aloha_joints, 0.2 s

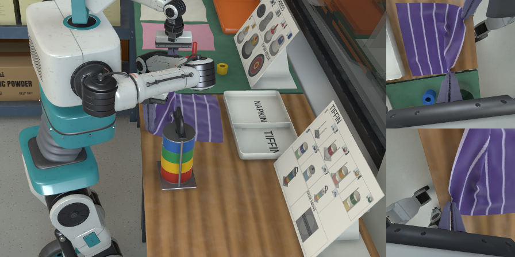R joints 87 -7 -113 97 82 -71 55, 308 80 13, 4 -3 -100, 77 -63 5, 4. L joints 88 51 -95 104 87 -84 -56, 454 245 110, 0 0 -100, -95 32 0, 2. Torso joints 384. Base. Camera -259 -1398 1222, 36 71 -61, 91 -40 7
[1.540, 0.898, -1.658, 1.818, 1.525, -1.468, -0.972, 0.01, 1.513, -0.120, -1.964, 1.690, 1.433, -1.235, 0.967, 0.03, 0.384, 0.000, 0.000, 0.000]

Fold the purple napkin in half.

[1.541, 0.897, -1.658, 1.816, 1.527, -1.469, -0.973, 0.00, 1.511, -0.104, -1.966, 1.690, 1.432, -1.228, 0.951, 0.00, 0.384, 0.000, 0.000, 0.000]
